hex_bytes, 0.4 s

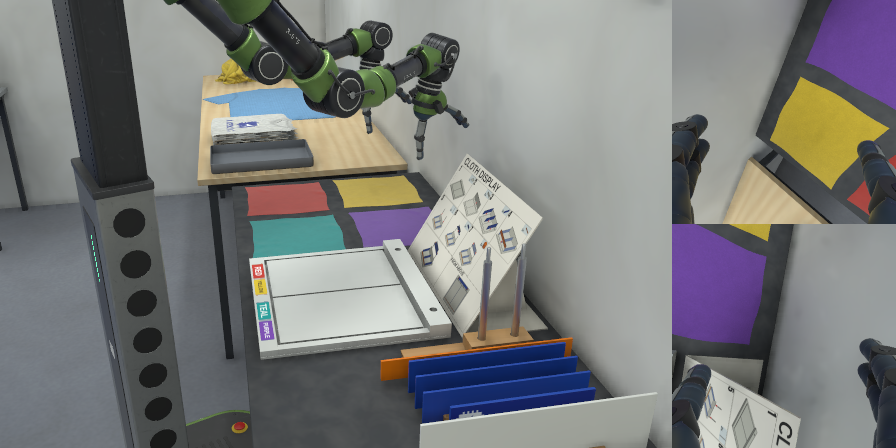R 264 504 1668, 34 88 33, 79 -46 41, 126, tips 0 -75 146, 12 74 147, -12 74 147. L 143 504 1923, 42 88 23, -77 48 -43, 126, tips 0 75 145, 12 -74 147, -12 -74 147. Base. Camera 795, -1 41 91, 100 2 0

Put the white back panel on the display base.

7F27F97F18007FF7FF0008008008008008008008008008008108067EF8008008000008008008008008008008008008005DB516807
